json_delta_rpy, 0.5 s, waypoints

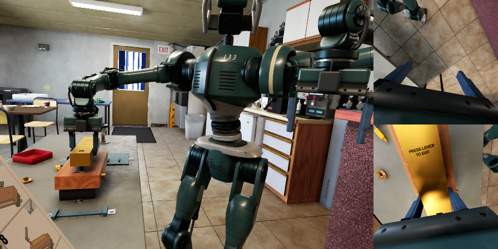R 472 -264 132, 0 0 -100, -78 62 0, 57. L 328 392 302, 0 0 -100, 0 100 0, 110. Base. Camera 843 443 373, -78 -60 -17, -61 79 7

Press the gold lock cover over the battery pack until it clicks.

{"right": {"position": {"x": -0.7, "y": 0.9, "z": -20.7}, "rotation": {"roll": -0.3, "pitch": 0.2, "yaw": 0.0}, "grip": 0.43}, "left": {"position": {"x": -0.1, "y": 0.2, "z": 0.0}}, "base": {"forward": -0.1, "left": 0.1, "turn_left": 0.0}}
